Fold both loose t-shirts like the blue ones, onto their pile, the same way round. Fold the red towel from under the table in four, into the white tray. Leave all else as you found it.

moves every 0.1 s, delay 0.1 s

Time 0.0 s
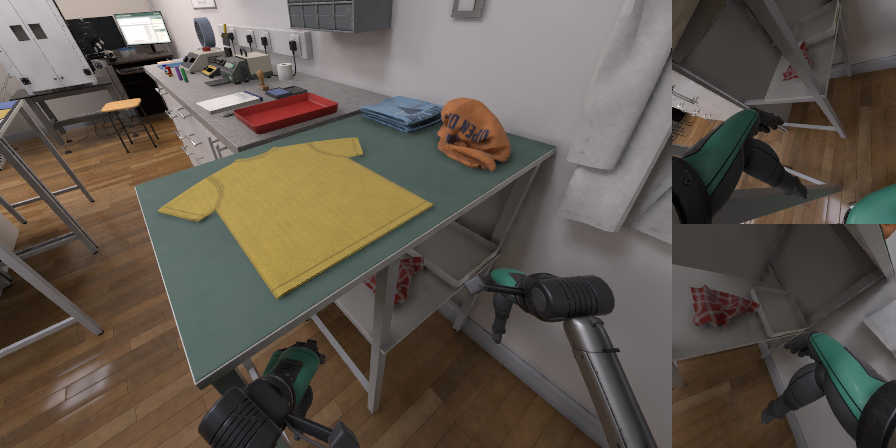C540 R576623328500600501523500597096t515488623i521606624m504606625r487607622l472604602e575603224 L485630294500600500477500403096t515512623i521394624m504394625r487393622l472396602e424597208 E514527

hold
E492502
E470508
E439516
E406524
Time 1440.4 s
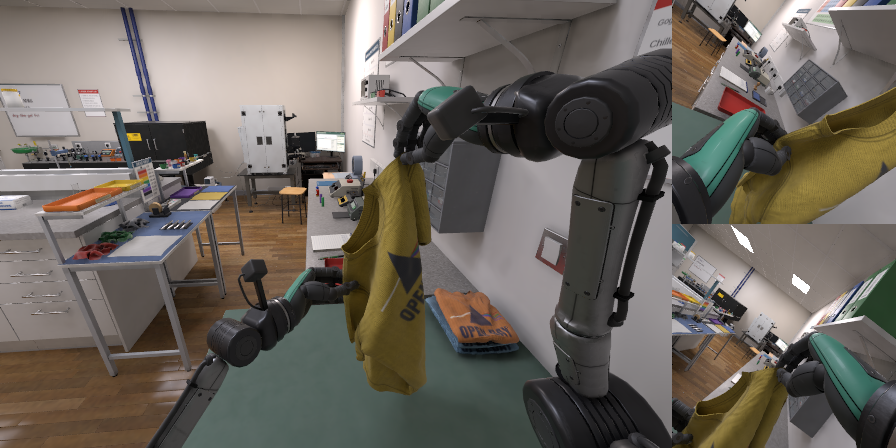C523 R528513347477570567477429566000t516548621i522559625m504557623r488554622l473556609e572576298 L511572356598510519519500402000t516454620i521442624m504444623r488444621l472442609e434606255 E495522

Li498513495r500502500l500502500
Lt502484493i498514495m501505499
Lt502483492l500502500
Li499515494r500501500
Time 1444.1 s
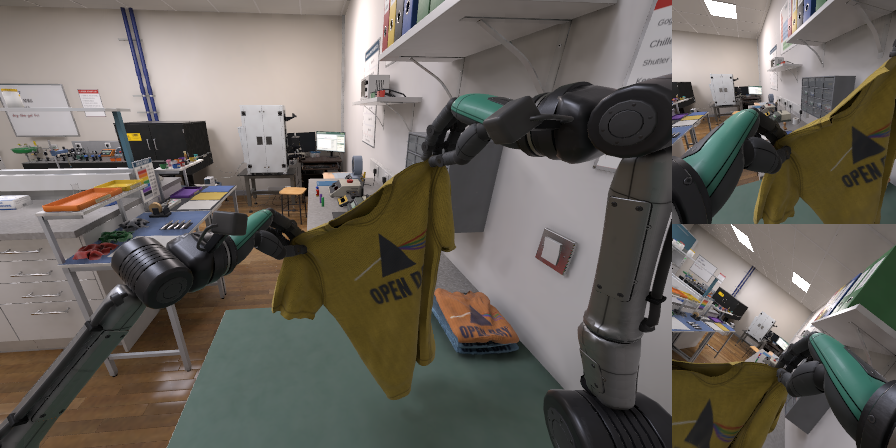C523 R540515352476571566476429567000t516548621i522559625m504557623r488554622l473556609e577579295 L487551353565563542508550414000t515454621i520442625m504445624r488448621l472446610e411588266 E495522

R504508504 L490477497509498515500
R505508504 L489477496508498515500
R504509504 L490477496508499516500
R501508504 L492478496508499516500
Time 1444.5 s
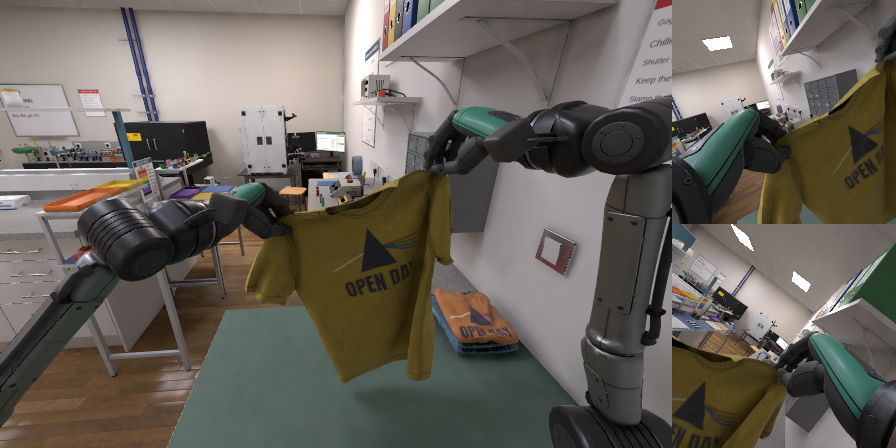C523 R542518354476571566476429567000t517548621i522559625m504557623r488554622l473556609e578582292 L482541352548570552497561421000t516454621i521442625m504445624r488448621l472446610e407580270 E495522

R499507504 L494479497508498515500
R498506503 L495479497509498515500
R498506503 L495479497509498516500
R498506503 L495479497508498516500
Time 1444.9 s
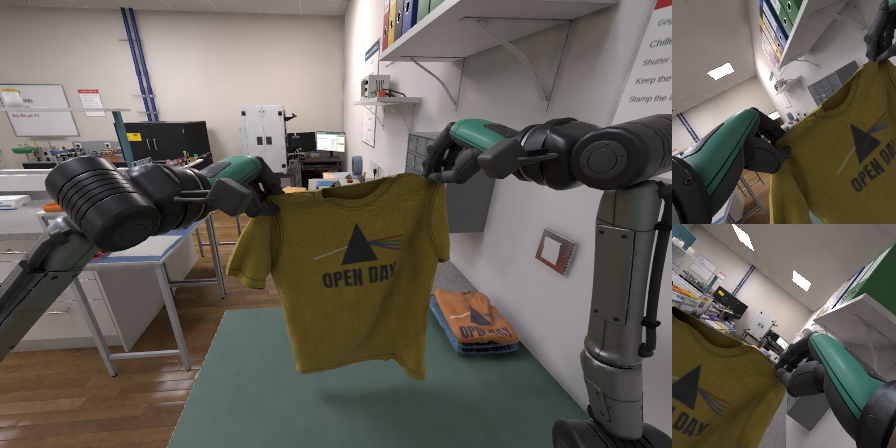C523 R542522355476571566476429567000t517548621i522559625m504557623r488554622l473556609e578586290 L478531351527572564481569430000t516454621i521442625m504445624r488448621l472446610e404569275 E495522

R499506503 L496481497508499514500e495480505
R499504502 L497488498505499509500
hold
hold
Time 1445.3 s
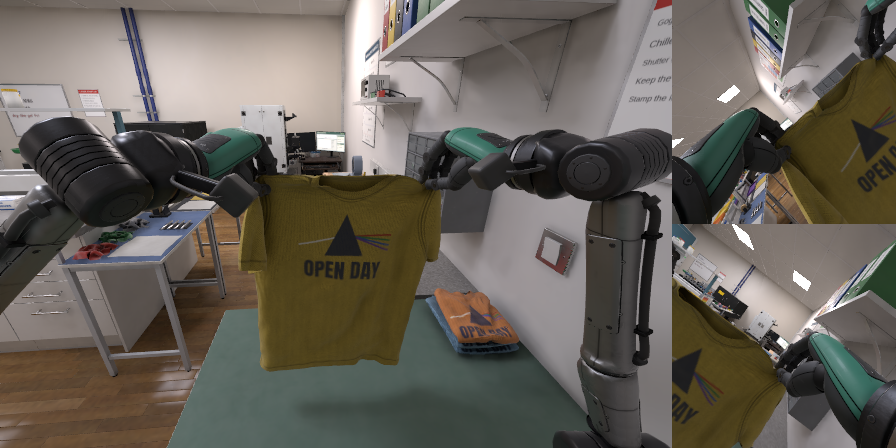C523 R541524357476571566476429567000t517548621i522559625m504557623r488554622l473556609e577587289 L476524350513570570470570436000t516453621i521442625m504445624r488448621l472446610e402563277 E495522

hold
hold
hold
hold
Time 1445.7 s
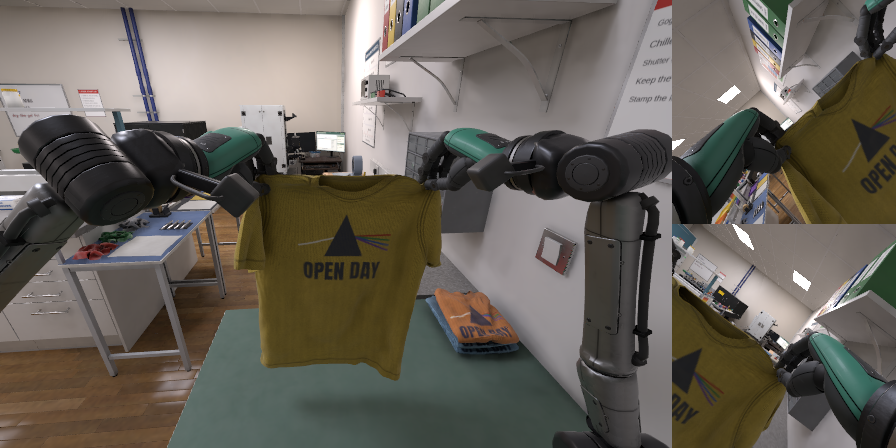C523 R541524357476571566476429567000t517548621i522559625m504557623r488554622l473556609e578587289 L476524350513570570470570435000t516453621i521442625m504445624r488448621l472446610e402564276 E495522

hold
hold
hold
hold
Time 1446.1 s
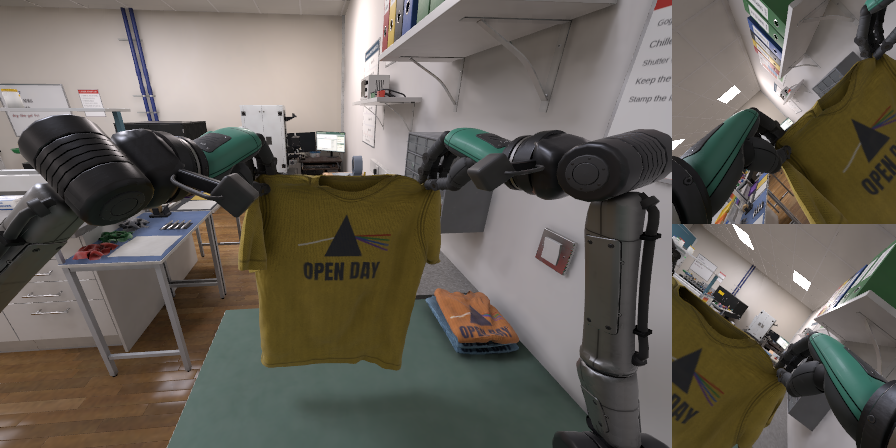C523 R541524357476571566476429567000t517548621i522559625m504557623r488554622l473556609e578587289 L476524350513570570471570435000t516453621i521442625m504445624r488448621l472446610e402564277 E495522

hold
hold
hold
hold
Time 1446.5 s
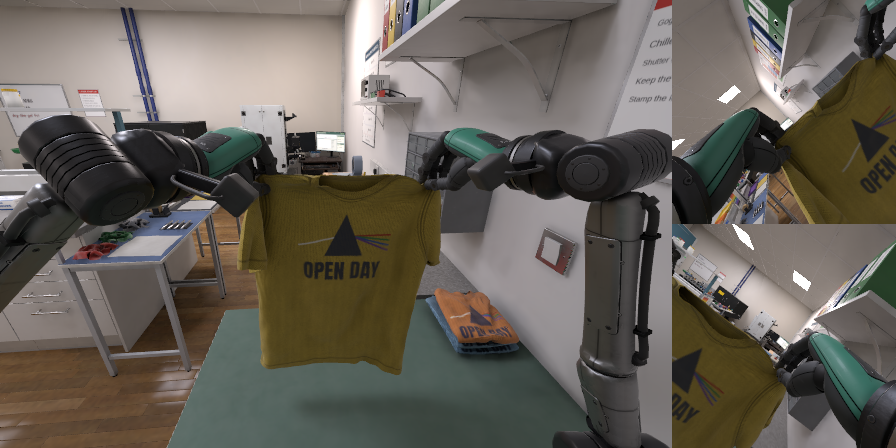C523 R541524357476571566476429567000t517548621i522559625m504557623r488554622l473556609e578587289 L476524350513570570471570435000t516453621i521442625m504445624r488448621l472446610e402564277 E495522

hold
hold
Rm500496499
hold
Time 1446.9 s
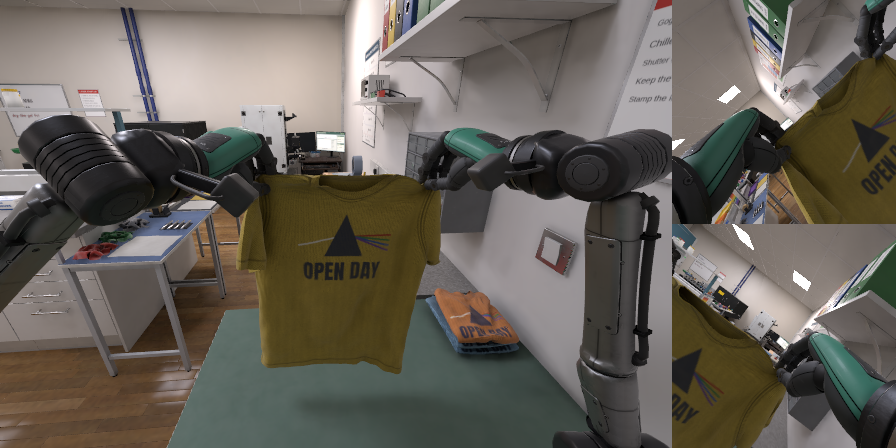C523 R541524357476571566476429567000t517548621i522559625m504557623r488554622l473556609e578587289 L476524350513570570471570435000t516453621i521442625m504445624r488448621l472446610e402564277 E495522

hold
Rt502516492m500496498
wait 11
R501503500e508501499 L500503500e504508501
R501510500e516506498 L500510500e510522504
R500518500e519512498 L501518500e513532506
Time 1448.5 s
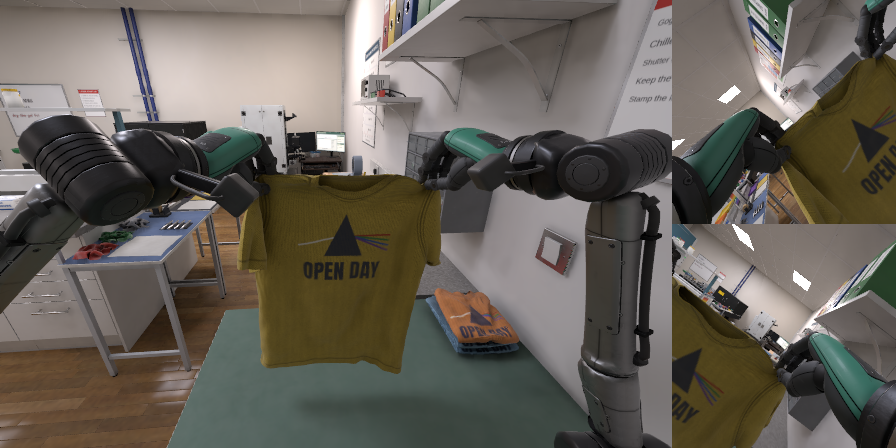C523 R541525357476571566476430567000t516548621i522559625m504556624r488554622l473556609e581587288 L476525350513570570471571436000t516453621i521442625m504445624r488448621l472446610e405567277 E495522

R500520501e519514500 L501520500e513534507
R501515500e518510501 L500515500e512529507
R501506499e516502500 L499506500e511519505
Re510497498 Le507507502
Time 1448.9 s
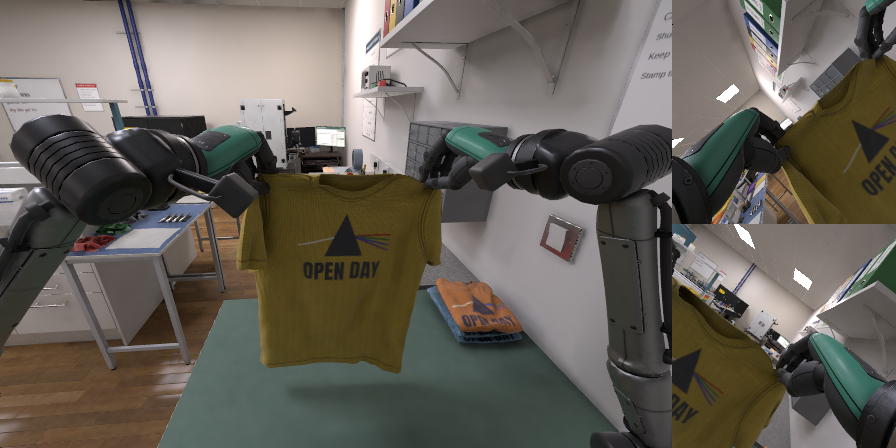C523 R542524355476571566476430567000t516548621i522559625m504556624r488554622l473556609e589583286 L476524349513570570470570435000t516453621i521442625m504445624r488448621l472446610e410571278 E495522

hold
hold
hold
hold
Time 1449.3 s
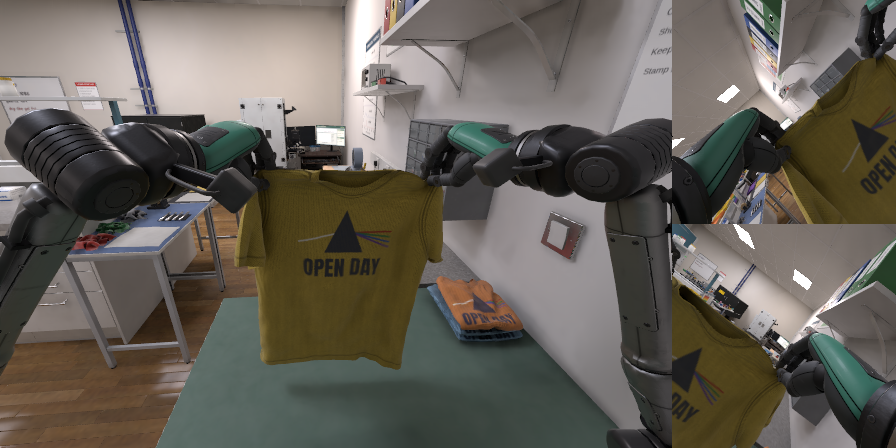C523 R542524355476571566476429567000t516548621i522559625m504556624r488554622l473556609e590583286 L476524349513570570470571436000t516453621i521442625m504445624r488448621l472446610e410571279 E495522

hold
R500500500
hold
hold
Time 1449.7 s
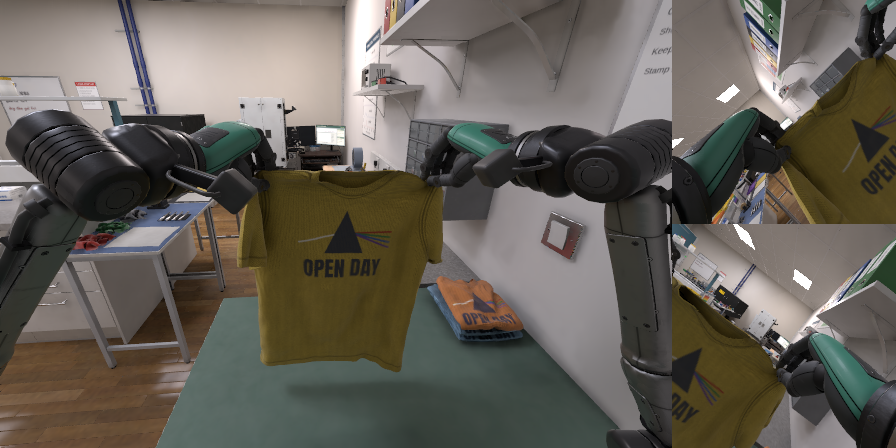C523 R542524355476571566476430567000t516548621i522559625m504556624r488554622l473556609e590583285 L476524349513570570470570435000t516453621i521442625m504445624r488448621l472446610e410571278 E495522

hold
R499500513 L499501513501502500500
R498500527 L498501526501504501500
R497500533 L497502532501505502500
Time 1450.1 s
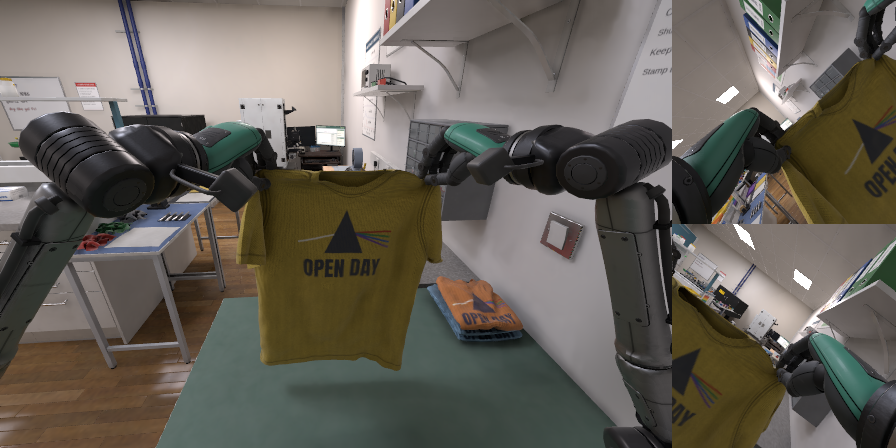C523 R541524359476571566476430567000t516548621i522559625m504556624r488554622l473556609e589583286 L476524353514569571469571437000t516453621i521442625m504445624r488448621l472446610e410571279 E495522

R498500533 L497501533502504502500
R498500532 L497501532502504502500
R498500530 L498500531502505502500
R498499530 L498500531502505501500
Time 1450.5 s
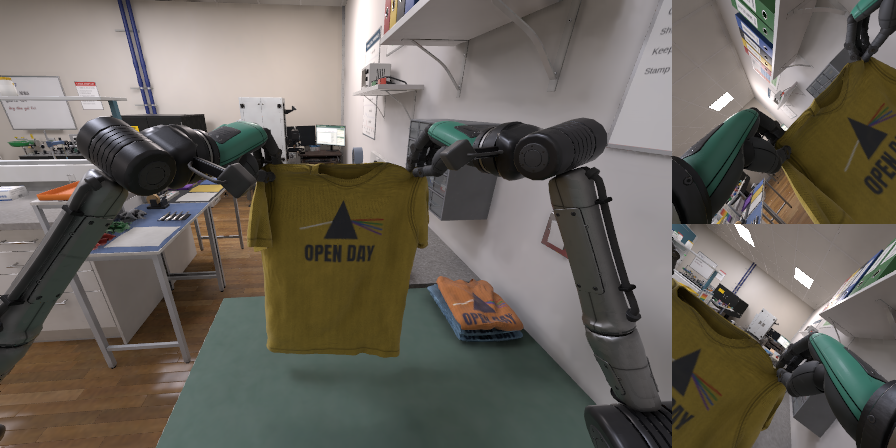C523 R540524373476571566476430567000t516548621i522559625m504556624r488554622l473556609e586579290 L474525367517569571463571440000t516453621i521442625m504445624r488448621l472446610e412570280 E495522

R498499531 L497501531502504501500
R498499532 L497501532502504502500
R498500531 L498501532502504502500
R499500531 L498501531502504501500
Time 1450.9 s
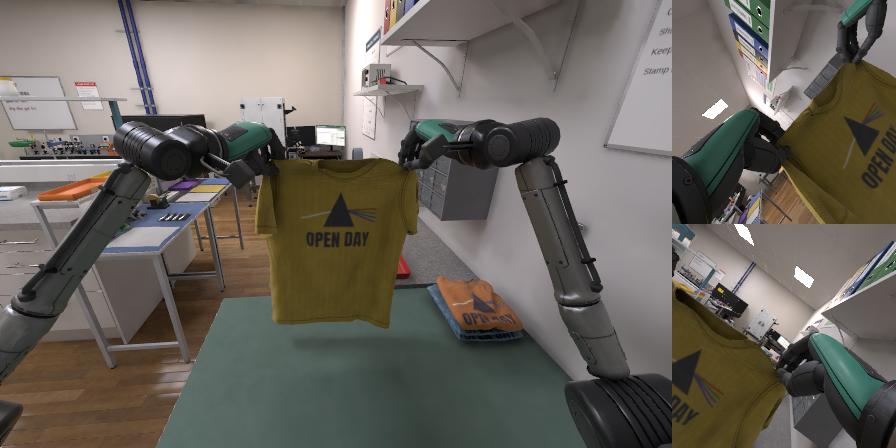C523 R539524387476571566476430567000t516548621i522559625m504556624r488554622l473556609e583575294 L473525381520568571457571444000t516453621i521442625m504445624r488448621l472446610e414566283 E495522

R499499531 L498500531502504501500
R498499531 L497500531502504502500
R498499531 L497500531502505502500
R498499531 L498501532502505502500
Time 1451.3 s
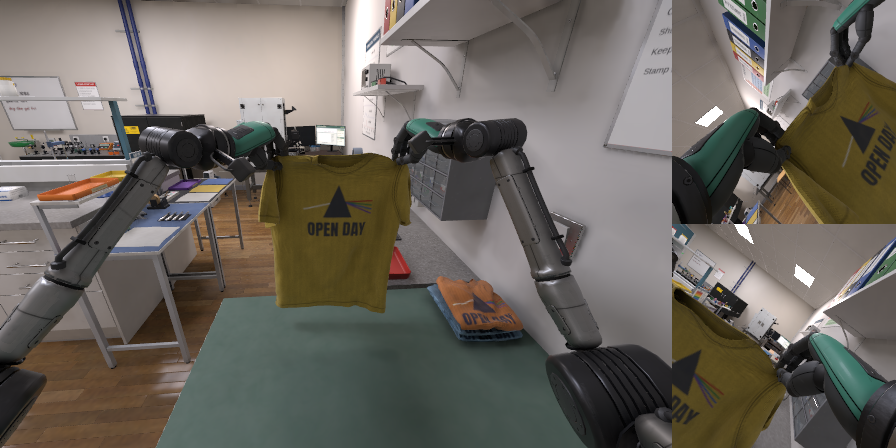C523 R538524403476571566476430567000t516548621i522559625m504556624r488554622l473556609e577567300 L472526396523567571451571449000t515453621i521442625m504445624r488448621l472446610e420559289 E495522

R498499531 L498501532502504502500
R498499531 L498500531502504502500
R498499528501501500500 L498499529502504501500
R499499517 L499499518
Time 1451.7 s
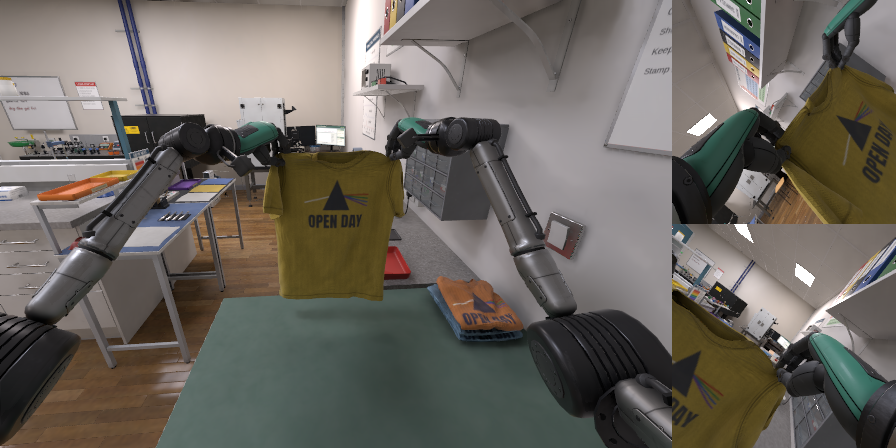C523 R537524415476571566476430567000t516548621i522559625m504556624r488554622l473556609e573561303 L471526408526566570447571453000t515454621i521442625m504445624r488448621l472446610e426553292 E495522

hold
hold
hold
hold
